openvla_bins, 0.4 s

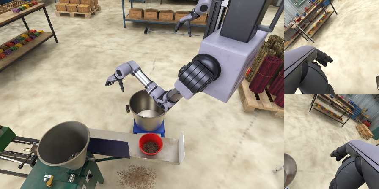R 287 -437 1177, 1 73 69, -74 -45 49, 96, tips 15 -12 123, 26 105 124, 5 106 125, -16 106 122, -40 102 103. L -179 -58 1196, 1 73 69, 74 45 -49, 96, tips 15 12 123, 26 -105 124, 5 -106 125, -16 -106 122, -40 -102 103. Base. Camera 1698, -1 -73 -69

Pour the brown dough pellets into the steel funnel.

128 148 146 128 128 128 255 128 128 128 128 128 128 128 128 128 128 128 128 128 128 128 128 148 147 128 128 128 255 128 128 128 128 128 128 128 128 128 128 128 128 128 128 128 128 128 128
